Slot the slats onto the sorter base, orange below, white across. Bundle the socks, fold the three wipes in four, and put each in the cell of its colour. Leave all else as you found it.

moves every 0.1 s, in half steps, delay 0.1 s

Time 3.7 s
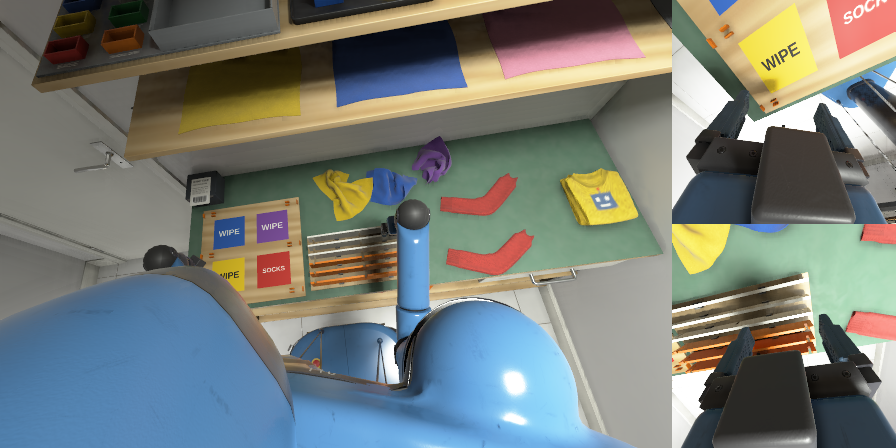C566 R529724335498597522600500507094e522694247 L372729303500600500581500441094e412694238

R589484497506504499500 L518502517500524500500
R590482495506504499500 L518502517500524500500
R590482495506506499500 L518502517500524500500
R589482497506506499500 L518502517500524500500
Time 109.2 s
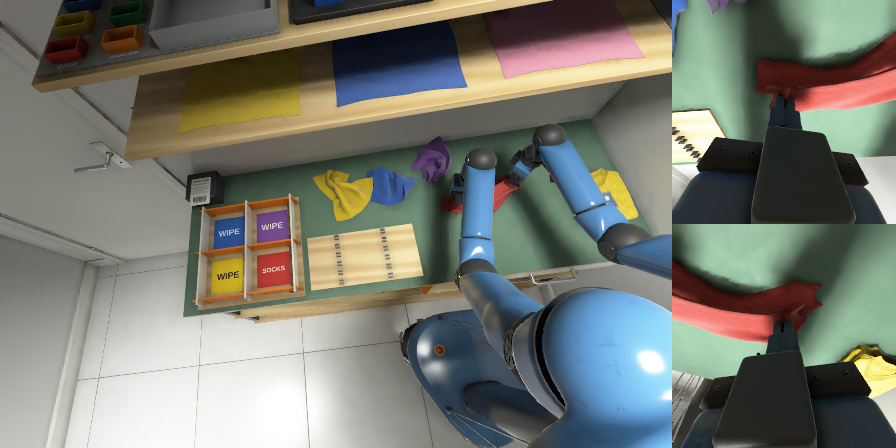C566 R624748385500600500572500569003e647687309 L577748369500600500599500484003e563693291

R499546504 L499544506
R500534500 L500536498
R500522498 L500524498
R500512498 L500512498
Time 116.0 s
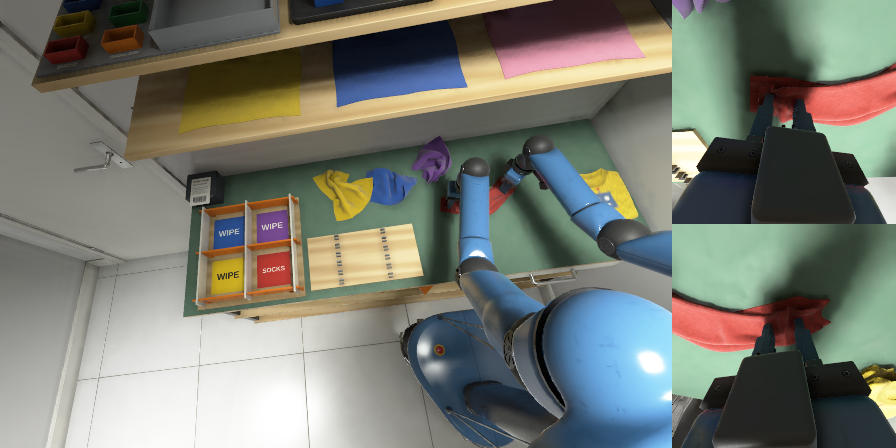C566 R623757384500600500572500569031e647687309 L577757369500600500599500484030e563693290

R500466500 L498466498
R502456500 L496456497
R507452505 L488452496
R515456510 L481456493
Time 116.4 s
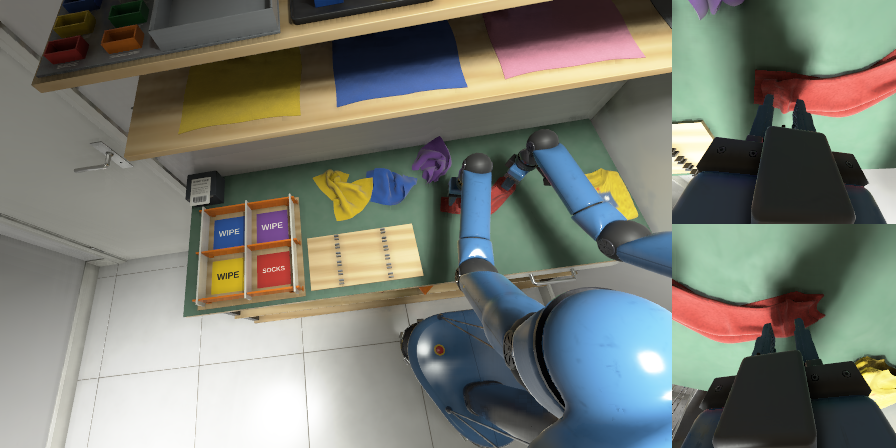C566 R624748385500600500573500569031e648688308 L576748369500600501599500484030e563694289

R520460517 L473460490
R523464522 L469464489
R520470517 L475472492
R515480510 L483482493
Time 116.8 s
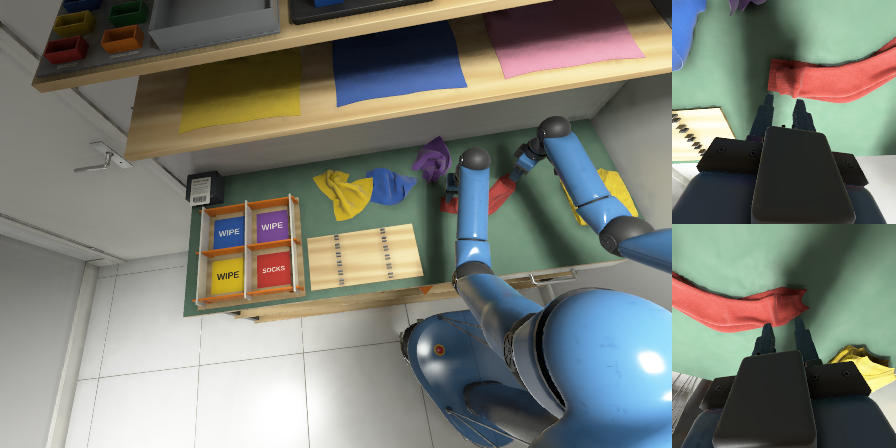C566 R628741389500600500573500569031e649686312 L571741367500600501599500484030e560695288

L492490497
R502496502 L498496500
L500500500
hold
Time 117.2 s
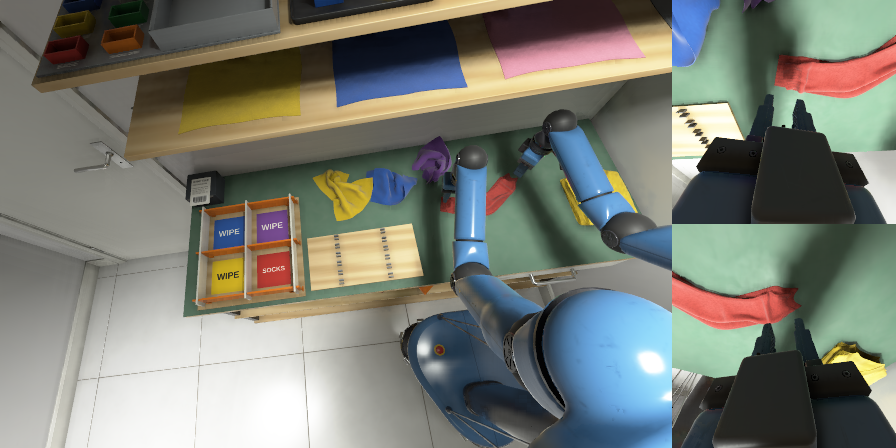C566 R630739390500600500572500569031e649685312 L569739366500600500599500484030e560695288

hold
hold
R500508500500498500504 L492498501500500500504
R499518504498498502515 L481498503500500500511
R499530508495498503500 L469500507
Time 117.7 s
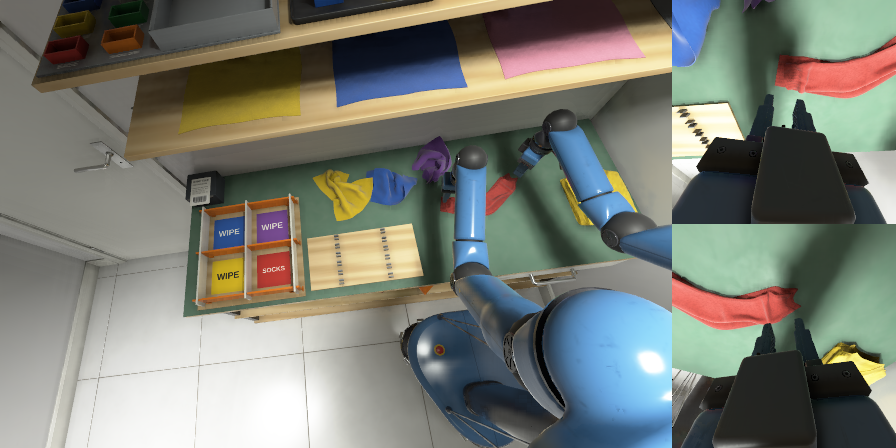C566 R630741390499600499572501570031e649685313 L567739366500600500599500484030e559695288

R498538512495496505526 L460500510500498500519
R498544512495496505500 L456500510
R499544510495498505500 L454500509500498500514
R499542506497498504500 L456500510
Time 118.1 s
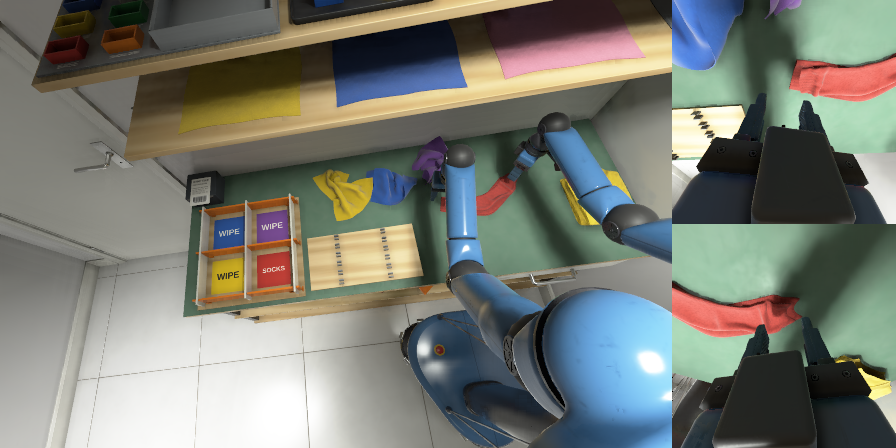C566 R629750392496600495570506571057e649680318 L559740368500600500599500485055e556694290

R502540502 L458498510500500502504
R500532500 L467498507
R500522500 L477498505500498500500
R500510500 L488500502
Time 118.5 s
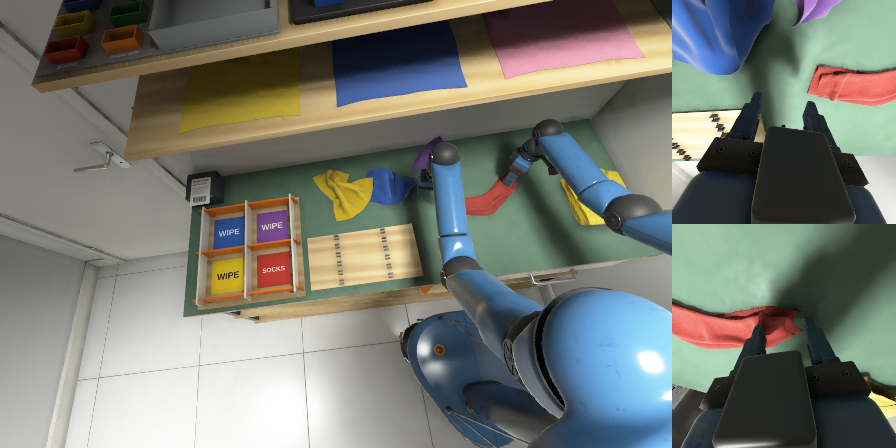C566 R629758393495600495570507571057e649678321 L551739370500600500599500485061e554693292

hold
R500500500
hold
hold
hold
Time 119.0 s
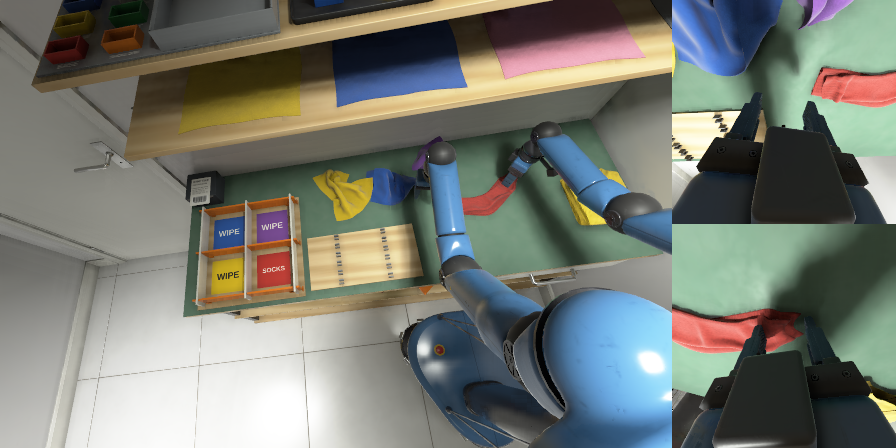C566 R629759393495600495570507571057e649678321 L550740371500600500599500486061e553693292

R500502498
R500504498
R500504500
R500504500
R500506498
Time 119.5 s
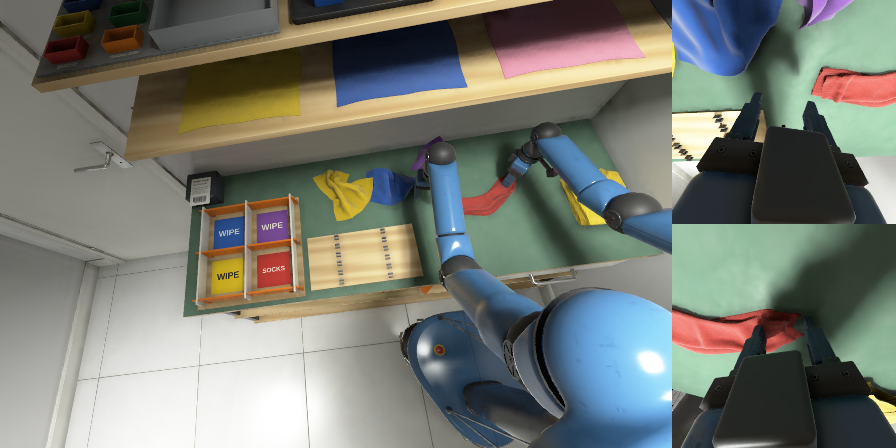C566 R629760393495600495570507571057e649677321 L550740371500600500599500486061e553693292

R498506498500500500490
R496504497
R495504493500500500481
R493504493
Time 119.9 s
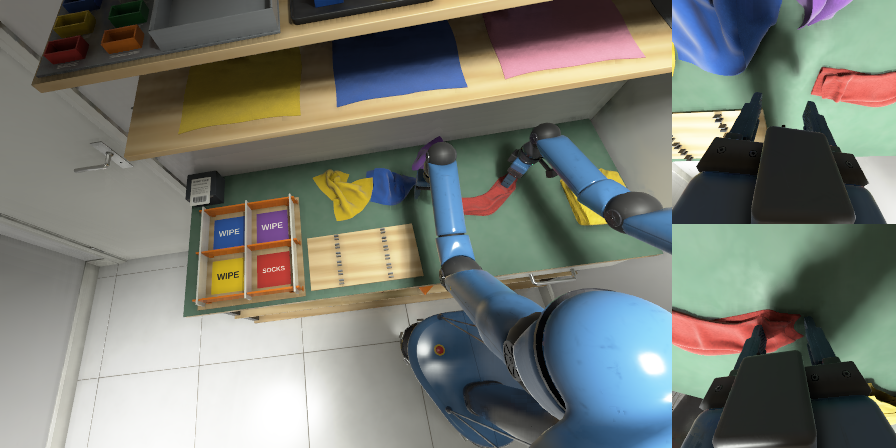C566 R629760393495600495570507571043e649678321 L550739370500600500599500486061e553693292

R495504493500500500490
R495506493
R495506493500500500490
R493506491
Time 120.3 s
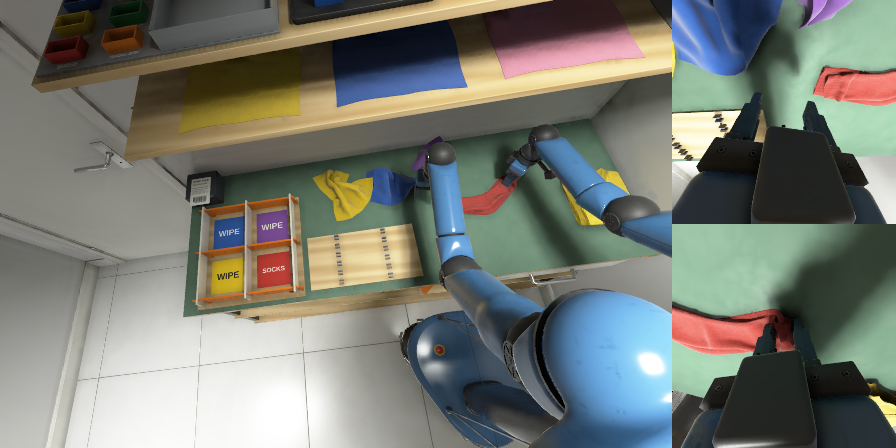C566 R627760391495600495569507572022e648679320 L550739370500600500599500486061e553693292

R497506493500500498491
R495508491500500498491
R497508493500500500495
R495506493
